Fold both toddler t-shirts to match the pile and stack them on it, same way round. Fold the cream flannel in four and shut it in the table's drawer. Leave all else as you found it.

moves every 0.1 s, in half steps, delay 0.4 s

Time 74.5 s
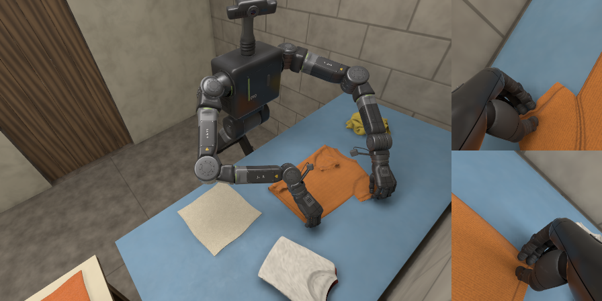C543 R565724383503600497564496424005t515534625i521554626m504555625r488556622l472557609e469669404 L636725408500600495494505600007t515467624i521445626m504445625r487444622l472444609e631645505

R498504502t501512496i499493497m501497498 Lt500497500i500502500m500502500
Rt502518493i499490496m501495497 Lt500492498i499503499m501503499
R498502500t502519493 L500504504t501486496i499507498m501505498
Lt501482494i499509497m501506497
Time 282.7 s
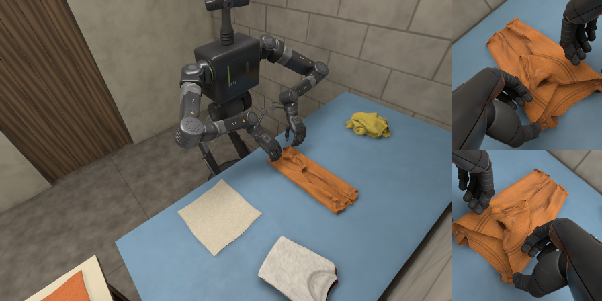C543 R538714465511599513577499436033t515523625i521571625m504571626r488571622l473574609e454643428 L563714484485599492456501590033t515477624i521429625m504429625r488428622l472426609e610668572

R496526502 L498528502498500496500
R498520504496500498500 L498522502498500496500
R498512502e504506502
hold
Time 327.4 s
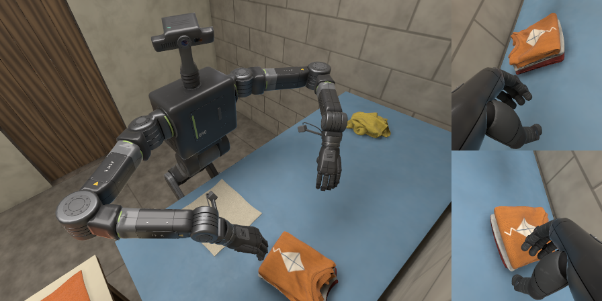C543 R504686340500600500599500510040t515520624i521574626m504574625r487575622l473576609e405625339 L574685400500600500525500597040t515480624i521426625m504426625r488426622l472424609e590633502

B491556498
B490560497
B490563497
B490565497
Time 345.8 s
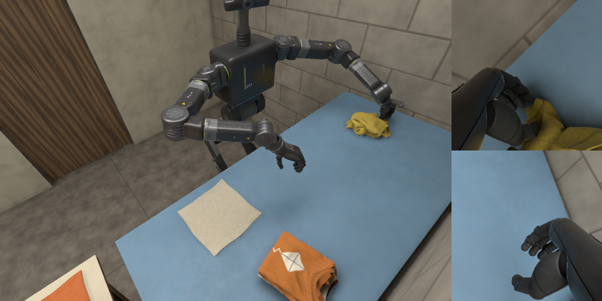C543 R547686419500600500600500506040t515520624i521574626m504574625r487575622l473576609e446625421 L700722530500600500414500449031t515476625i521430625m504430625r488429622l472427609e637644579

L498500500
L498502500
L498502500t500500499
L498502502
hold
L498500500
hold
Lt501501501
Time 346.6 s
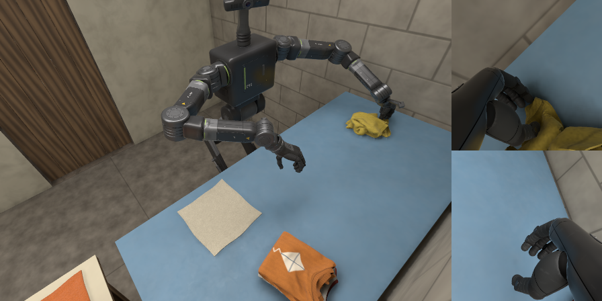C543 R547686419500600500600500506040t515520624i521574626m504574625r487575622l473576609e446625421 L700723530500600500414500449030t515476624i521430625m504430625r488429622l472427609e637644578

L500500502
hold
L498500500
hold
hold
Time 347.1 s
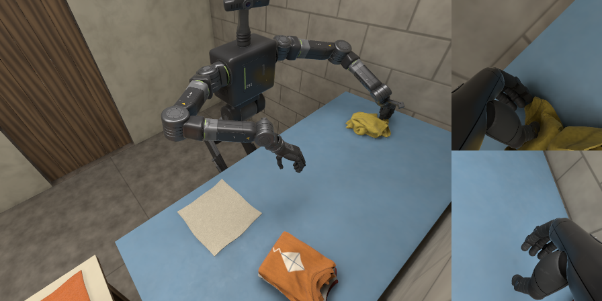C543 R547686419500600500600500506040t515520624i521574626m504574625r487575622l473576609e446625421 L700724530500600500414500449031t515477624i521430625m504430625r488429622l472427609e637644578

hold
Lt500495500i500504500m500505500r500504500l500505500
Li500505500r500505500
L496500500t500495500i500505500m500505500r500505500l500505500
L496500500t500495500i500505500m500505500r500505500l501505500
L496500500t500495500i500505500m500505500r500505500l501505500
L496500500t500495500i500505500m500505500r500505500l500505500
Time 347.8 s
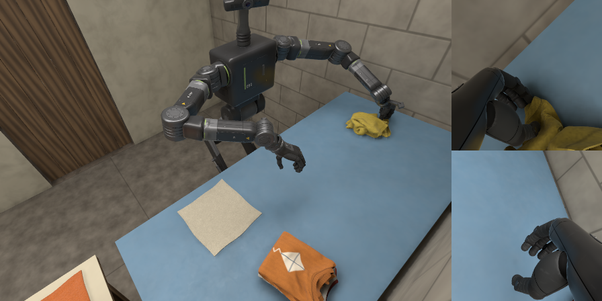C543 R547686419500600500600500506040t515520624i521574626m504574625r487575622l473576609e446625421 L700724530500600500414500449025t515474625i521433625m504434625r488433622l472431609e637644578

L496500500t500494500i500506500m500505500r500505500l500505500
L496500500t500494500i500506500m500505500r500505500l500505500
L496500500t500493500i500506500m500506500r500505500l500505500
Lt501493500i500506500m500506500r500505500l500505500
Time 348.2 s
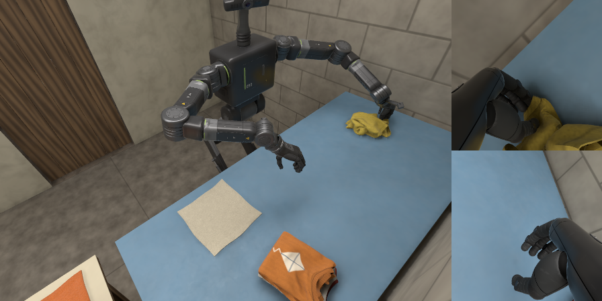C543 R547686419500600500600500506040t515520624i521574626m504574625r487575622l473576609e446625421 L699724530500600500414500449015t515470625i521439626m504440625r488439622l473437609e637644578

Lt501492499i500507499m500506499r500505500l500505500
L498502502t501490499i500508498m501507499r500505500l500505500
Lt500490499i500507498m501506499r500505500l500505500
L498500500t500493498i500503499m500501499r500505500l500505500
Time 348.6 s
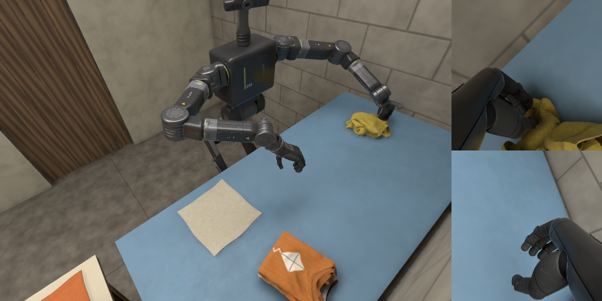C543 R547686419500600500600500506040t515520624i521574626m504574625r487575622l473576609e446625421 L699724529500600500414500449005t514465626i521445626m503446626r488445622l472443609e637644578

Lt501486495i499507498m500503498
Lt502479492i498511496m500505497
Lt502477491i498512495m501506497
hold
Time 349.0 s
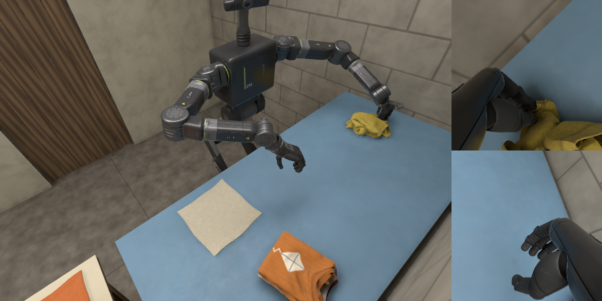C543 R547686419500600500600500506040t515520624i521574626m504574625r487575622l473576609e446625421 L699724529500600500414500449000t515462626i522449626m504449626r488452622l472450609e637644578

hold
L498502502
hold
hold
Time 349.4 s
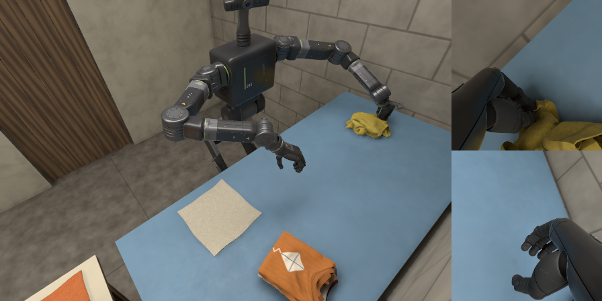C543 R547686419500600500600500506040t515520624i521574626m504574625r487575622l473576609e446625421 L699724529500600500414500449000t514460625i521449626m504450625r488453622l472452609e637644578

L498488500500502498500
L496476500502504498500
L496466498502504498500t503479492
L494462498502504498500
L494458496500506498500
L492456494502506498500
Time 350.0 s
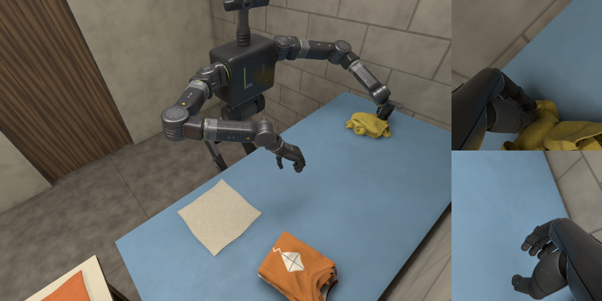C543 R547686419500600500600500506040t515520624i521574626m504574625r487575622l473576609e446625421 L699722529501600500413501450000t514460625i521449626m504450625r488453622l472452609e637644579

L494450494502506498500
L492450494502506498500
L492446494500506498500
L492444494502506498500
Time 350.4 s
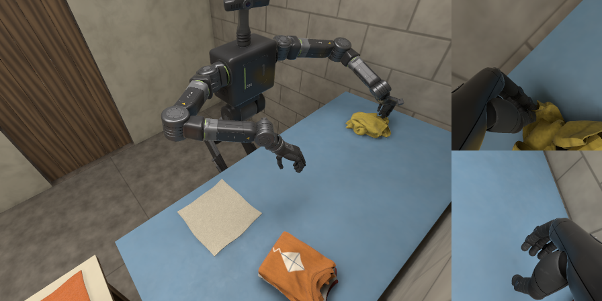C543 R547686419500600500600500506040t515520624i521574626m504574625r487575622l473576609e446625421 L698715529502600501412502453000t514459625i521449626m504450625r488453622l472452609e637641582

L492440492502508498500
L492438490502508496500
L490436492500508496500e498476516
L490436492500510496500e498474516
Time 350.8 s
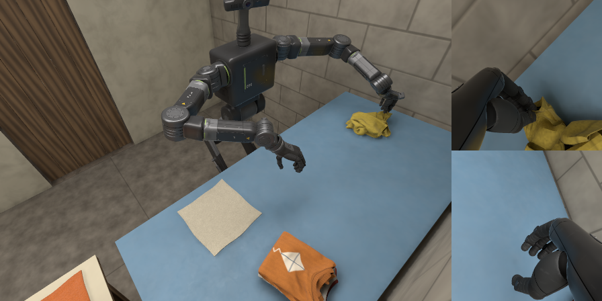C543 R547686419500600500600500506040t515520624i521574626m504574625r487575622l473576609e446625421 L697705527504600502410504457000t514459625i521449626m504450625r488453622l472452609e637638584

L488432492502512496500
L488430490502512496500
L488428490502512494500
L490426488502512494500
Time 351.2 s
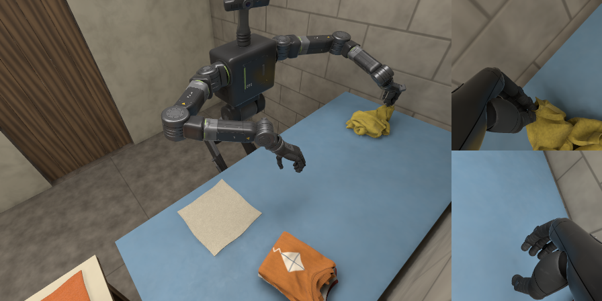C543 R547686419500600500600500506040t515520624i521574626m504574625r487575622l473576609e446626421 L695693525506600502407507463000t514459625i521449626m504450625r488453622l472452609e637634587

L488424490502514494500
L488422488502514494500
L486422488502514494500
L486420486502514494500
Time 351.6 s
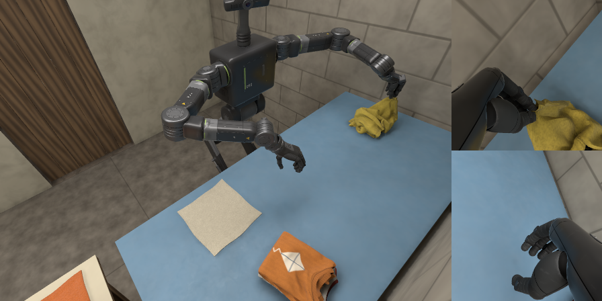C543 R547686419500600500600500506040t515520624i521574626m504574625r487575622l473576609e446626421 L694679523510599503405511471000t514459625i521449626m504450625r488453622l472452609e637630589

L486420486502514494500
L484420485502514494500e500478500
L482420485502514494500e502474496
L482418485502514494500
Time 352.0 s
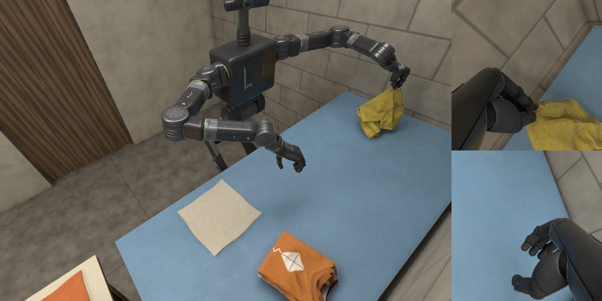C543 R547686419500600500600500506040t515520624i521574626m504574625r487575622l473576609e446626421 L692664521515599503403515480000t514459625i521449626m504450625r488453622l472452609e636627590

L479420483502516494500
L479418481500518494500
L477418479500520492500
L475412475500522490500
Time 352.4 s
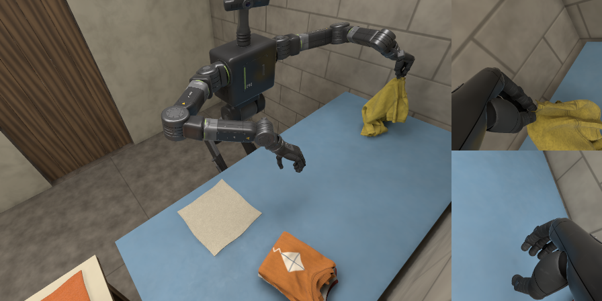C543 R547686419500600500600500506040t515520624i521574626m504574625r487575622l473576609e446626421 L689649518519598502402519490000t514459625i521449626m504450625r488453622l472452609e636623590

L471410473498522490500
L469408471498522492500
L469410469498522492500e499468482
L467412465500524490500e499464476
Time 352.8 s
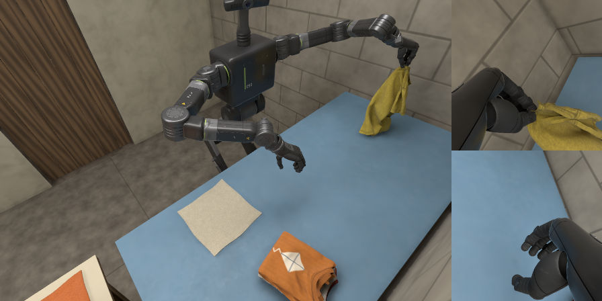C543 R547686419500600500600500506040t515520624i521574626m504574625r487575622l473576609e446626421 L685633514524597500403524503000t514459625i521449626m504450625r488453622l472452609e637619588

L465420465500524490500e499470476
L463428463498522490500e499474476
L463440461498522492500
L461450459498522492500
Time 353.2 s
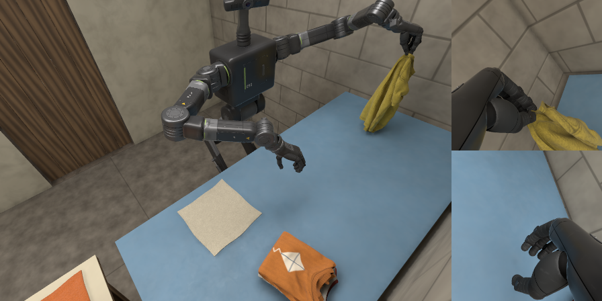C543 R547686419500600500600500506040t515520624i521574626m504574625r487575622l473576609e446625421 L679615507529595494406530517000t514459625i521449626m504450625r488453622l472452609e637613584

L461464459498520494500
L459476459498520494500
L459484457498518496500
L459484457498516498500
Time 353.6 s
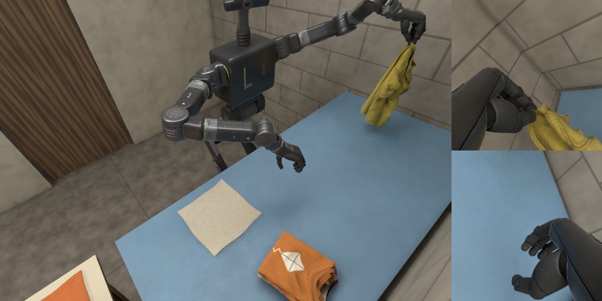C543 R547686419500600500600500506040t515520624i521574626m504574625r487575622l473576609e446625421 L673603499534593489412536531000t514459625i521449626m504450625r488453622l472452609e636609579

L459486455500516500500
L457486453500516498500e497484470
L454488451500516498500e497486470
L454486451498516498500e495482468
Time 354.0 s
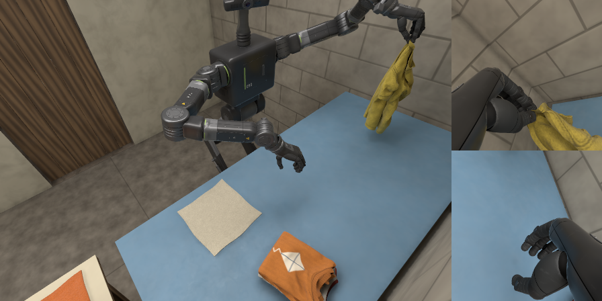C543 R547686419500600500600500506040t515520624i521574626m504574625r487575622l473576609e446625421 L665599490535592483417538541000t514459625i521449626m504450625r488453622l472452609e636607574

L454488451498514500500
L452490449498514500500
L452490449498514498500
L452490449498514498500
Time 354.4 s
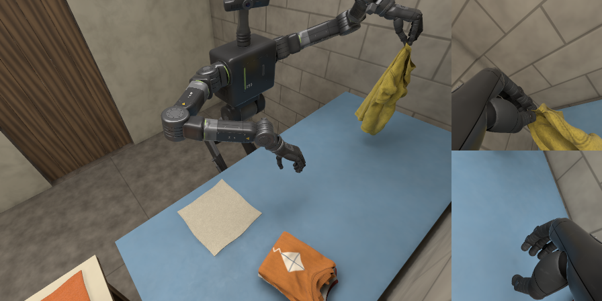C543 R547686419500600500600500506040t515520624i521574626m504574625r487575622l473576609e446626421 L655597479533592479423539551000t514459625i521449626m504450625r488453622l472452609e636604568

L454492451498514498500
L454492451500514500500
L454494451500512500500
L454494451498512498500
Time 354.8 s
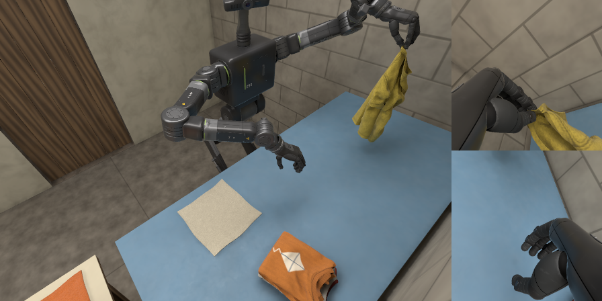C543 R547686419500600500600500506040t515520624i521574626m504574625r487575622l473576609e446626421 L647596470532592475428540557000t514459625i521449626m504450625r488453622l472452609e635602560

L457494453498512498500e489490464
L459494455498512500500e487486464
L461496457498510500500
L461496457498510498500
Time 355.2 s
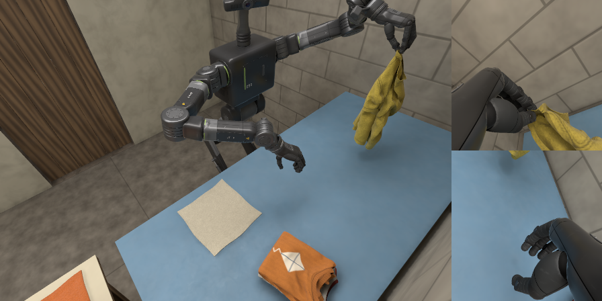C543 R547686419500600500600500506040t515520624i521574626m504574625r487575622l473576609e446626421 L638595459530591473433541563000t514459625i521449626m504450625r488453622l472452609e633601552

L463498459500508498500
L465496463500508500500
L467498465500508500500
L469498469498508500500
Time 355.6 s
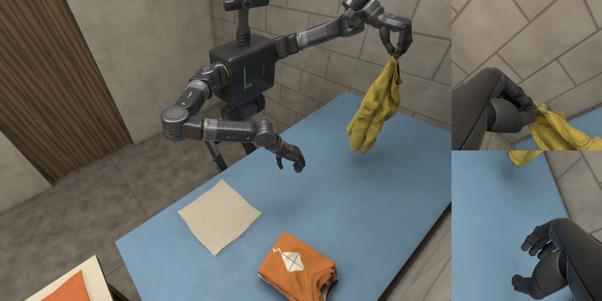C543 R547686419500600500600500506040t515520624i521574626m504574625r487575622l473576609e446625421 L630594450528591470438542567000t514459625i521449626m504450625r488453622l472452609e630599545

L471498471498508498500
L477498477498506498500
L486498486
L494498496500502500500
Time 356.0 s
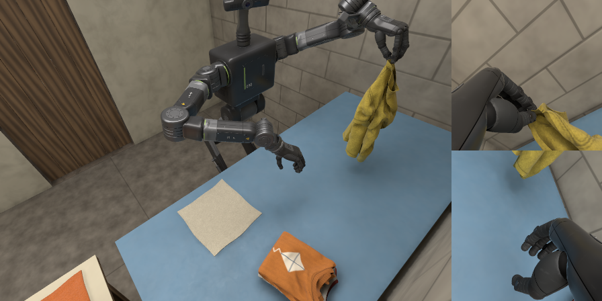C543 R547686419500600500600500506040t515520624i521574626m504574625r487575622l473576609e446625421 L623594441527591468443542570000t514459625i521449626m504450625r488453622l472452609e627598538

hold
L500496504
hold
hold
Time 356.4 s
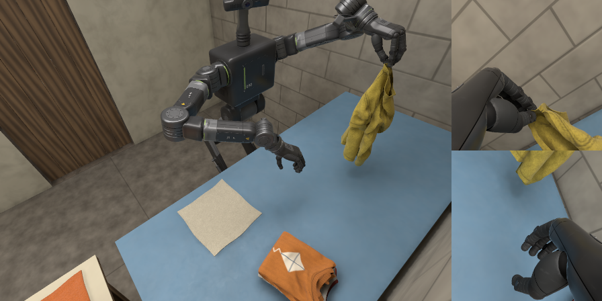C543 R547686419500600500600500506040t515520624i521574626m504574625r487575622l473576609e446625421 L620595438527591467445542572000t514459625i521449626m504450625r488453622l472452609e626598535

hold
L502498506
L502498508
hold
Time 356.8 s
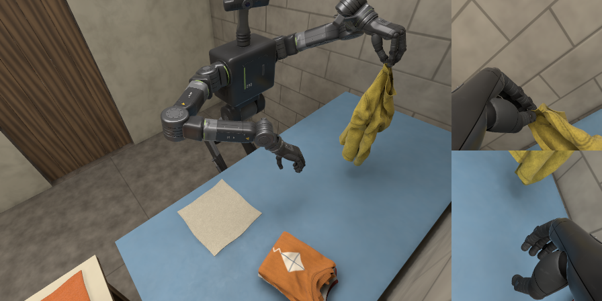C543 R547686419500600500600500506040t515520624i521574626m504574625r487575622l473576609e446625421 L620594438526591467445542572000t514459625i521449626m504450625r488453622l472452609e626598535

hold
hold
hold
hold
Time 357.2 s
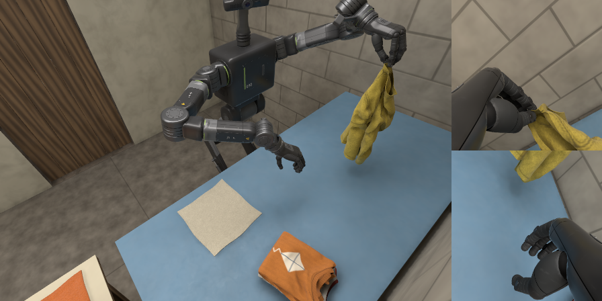C543 R547686419500600500600500506040t515520624i521574626m504574625r487575622l473576609e446625421 L620594439526591467445542572000t514459625i521449626m504450625r488453622l472452609e626598536

hold
hold
hold
hold
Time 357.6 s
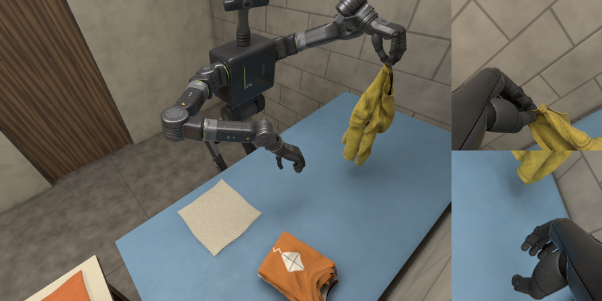C543 R547686419500600500600500506040t515520624i521574626m504574625r487575622l473576609e446625421 L620594439526591467445542572000t514459625i521449626m504450625r488453622l472452609e626598536

hold
hold
hold
hold
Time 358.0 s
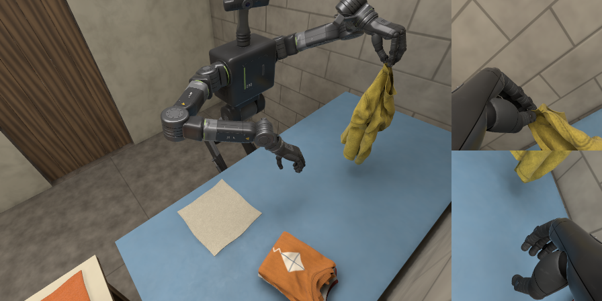C543 R547686419500600500600500506040t515520624i521574626m504574625r487575622l473576609e446625421 L620594439526591467445542572000t514459625i521449626m504450625r488453622l472452609e626598536

hold
hold
hold
R500496502
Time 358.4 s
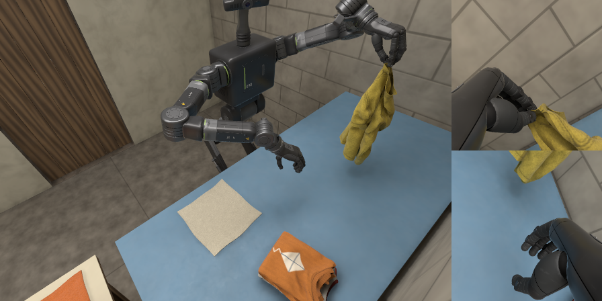C543 R547686419500600500600500506040t515520624i521574626m504574625r487575622l473576609e446625421 L620594439526591467445542572000t514459625i521449626m504450625r488453622l472452609e626598536

R504484502500502494500
R508468504498506488500
R510452506497508482500
R514444506497508478500
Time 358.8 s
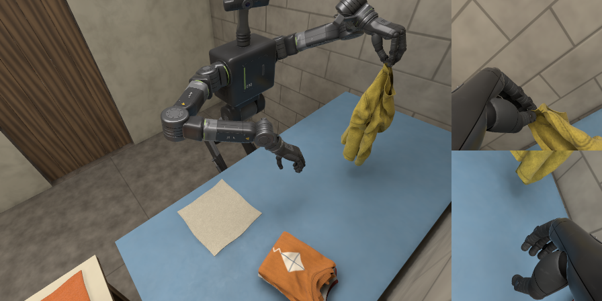C543 R547686419500600500600500506040t515520624i521574626m504574625r487575622l473576609e446625421 L620594439526591467445542572000t514459625i521449626m504450625r488453622l472452609e626598536

R516436506497510476500
R518430505497512472500
R520422505497512470500
R520420505497514468500
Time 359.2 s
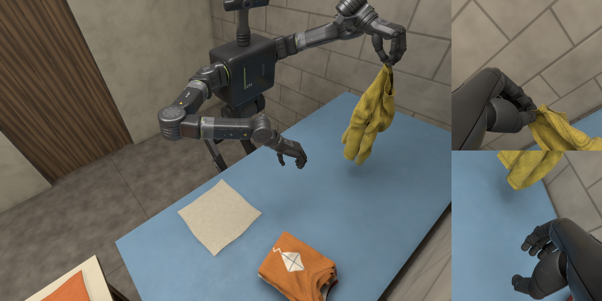C543 R549678419510599499599490501040t515520624i521574626m504574625r487575622l473576609e443625422 L620594439526591467445542572000t514459625i521449626m504450625r488453622l472452609e626598536

R522418507495514468500e484488506
R522418507495514468500 Le498494502
R524418507497512468500
R522420507497512468500
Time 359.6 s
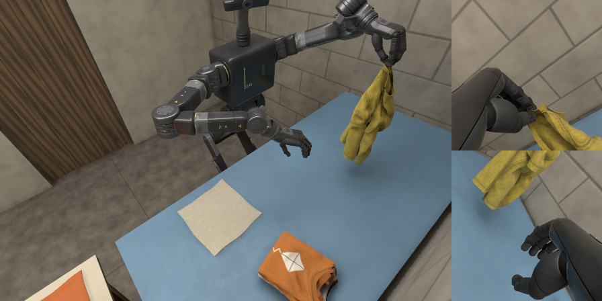C543 R554663420530595495595470493040t515520624i521574626m504574625r487575622l473576609e438624424 L620594439526591467445542572000t514459625i521449626m504450625r488453622l472452609e626598536

R522424505497512470500
R520428505497514470500
R518434505497512472500
R516440508497510476500
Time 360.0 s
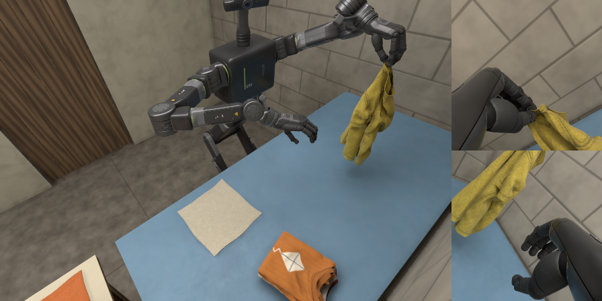C543 R559647420549587489586450486040t515520624i521574626m504574625r487575622l473576609e436622425 L620594439526591467445542572000t514459625i521449626m504450625r488453622l472452609e626597536

R516448506497508480500
R512460506498506484500
R508476504498504490500
hold
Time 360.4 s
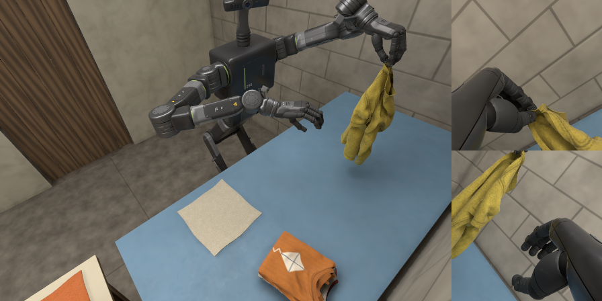C543 R563634420563576482573435481040t515520624i521574626m504574625r487575622l473576609e438624424 L620594439526591467445542572000t514459625i521449626m504450625r488453622l472452609e626597536

hold
hold
hold
hold
